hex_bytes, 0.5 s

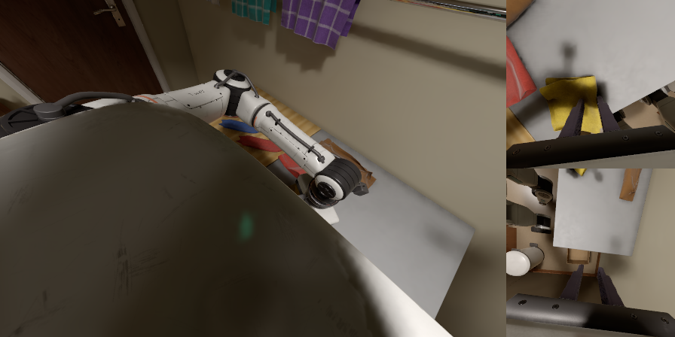R 475 266 -43, 11 99 9, 77 -14 63, 34. L 149 523 190, -2 99 11, 24 11 -97, 32. Base. Head 50 55. Camera 1298, 0 82 57, 100 0 0

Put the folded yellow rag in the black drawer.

800800800800800800BB980079C81A80E8077F2E3A800800800800800
